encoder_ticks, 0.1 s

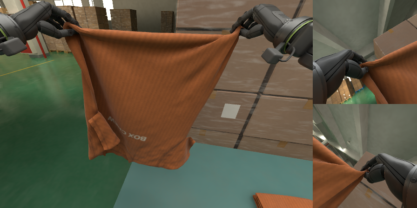R joints -28 109 58 120 31 -32 82, 542 -240 801, 87 24 -43, 41 10 90, 0, tips 7 44 100, 19 44 105, 0 50 107, -10 40 103, -23 42 92. L joints 163 61 -137 115 29 -16 102, 541 184 802, 74 -47 -48, -48 13 -87, 0, tips 15 -44 100, 21 -53 106, 4 -50 105, -11 -44 102, -23 -45 92. Torso joints 938. Base. Head -3 32. Camera 142 -4 830, 85 -4 -53, -5 -100 0
1726,3294,2713,3408,2402,1686,2976,0,7,44,100,19,44,105,0,50,107,-10,40,103,-23,42,92,3900,2736,488,3361,2383,1867,3203,0,15,-44,100,21,-53,106,4,-50,105,-11,-44,102,-23,-45,92,938,0,0,2048,2014,2411

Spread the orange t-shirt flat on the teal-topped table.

1702,3309,2700,3334,2406,1760,2963,0,17,68,84,16,26,95,4,36,99,-10,40,103,-23,42,92,3782,2707,594,3319,2364,1838,3193,0,18,-65,86,16,-28,95,4,-41,101,-11,-44,102,-23,-45,92,938,0,0,2048,2014,2411
